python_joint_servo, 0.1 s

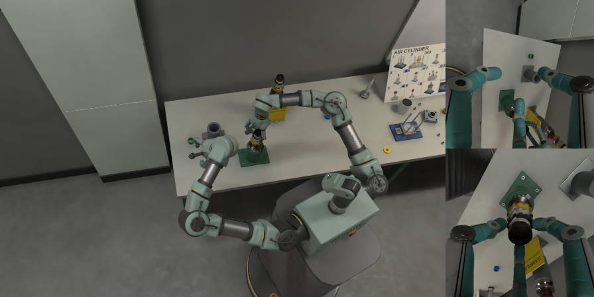R joints 117 4 -105 74 -94 104 -137, 514 32 1074, 0 0 -100, 98 -18 0, 43, tips 0 -30 147, 25 15 147, -26 15 147. L joints 134 56 -96 111 -126 122 32, 476 325 1209, 47 11 -87, 81 34 48, 60, tips 0 38 147, 33 -19 147, -33 -19 147. Torso joints 332. Base. Camera -209 660 2692, 40 -24 -88, -49 -87 2
right.servo_j([2.044, 0.068, -1.829, 1.294, -1.634, 1.817, -2.388])
right.gripper.move(0.043)
right.move_thumb(0.000, -0.030, 0.147)
right.move_index(0.025, 0.015, 0.147)
right.move_middle(-0.026, 0.015, 0.147)
left.servo_j([2.337, 0.984, -1.679, 1.936, -2.195, 2.131, 0.554])
left.gripper.move(0.060)
left.move_thumb(0.000, 0.038, 0.147)
left.move_index(0.033, -0.019, 0.147)
left.move_middle(-0.033, -0.019, 0.147)
torso.move(0.332)
base.move(0.000, 0.000, 0.000)

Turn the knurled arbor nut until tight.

right.servo_j([2.046, 0.069, -1.833, 1.295, -1.629, 1.814, -2.572])
right.gripper.move(0.044)
right.move_thumb(0.000, -0.029, 0.147)
right.move_middle(-0.027, 0.015, 0.147)
left.move_thumb(0.000, 0.039, 0.147)
left.move_index(0.033, -0.020, 0.147)
left.move_middle(-0.032, -0.019, 0.147)
